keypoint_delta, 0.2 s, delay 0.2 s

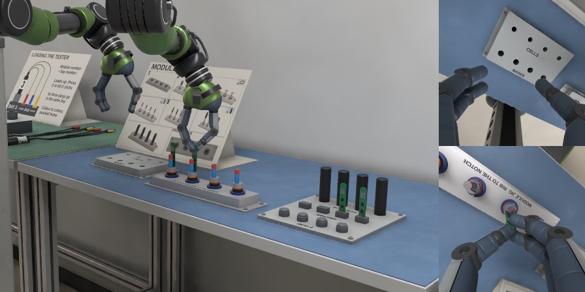R -50 280 1405, -12 99 -9, -99 -12 6, 0, tips 0 -3 144, 12 6 146, -12 4 145. L -267 221 1631, 0 100 1, 96 0 -29, 60, tips 0 39 146, 12 -38 147, -12 -38 147. Base. Camera 388, 0 20 98, 100 -2 0

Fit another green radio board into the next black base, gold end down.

R495502498506500504506501502t500508496i500493497m500495497 L500500500504500499496500502t500500500i500500500m500501500 B500500500
